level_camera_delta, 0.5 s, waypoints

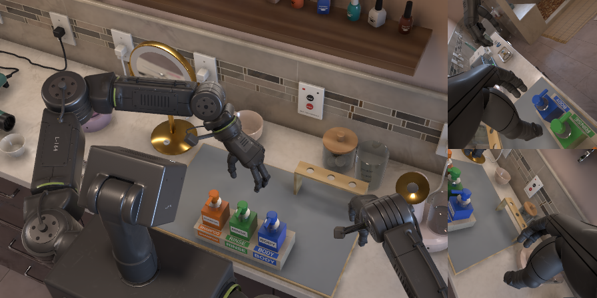R 203 1057 709, 0 100 1, -5 -1 100, 46, tips 12 10 104, 20 68 105, 5 69 106, -8 34 55, -18 33 50. L -18 1076 860, -2 100 -6, -82 2 57, 52, tips 13 -7 105, 20 -72 105, 5 -71 105, -8 -34 52, -19 -34 47. Base. Camera 2192, -5 75 66, 100 6 0

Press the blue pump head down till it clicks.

R500500500500500500499t500500500i501500500m500500500r500500500l500500500 L381485560504474500501t500501500i500500500m500500500r500500503l501501503 B500500500
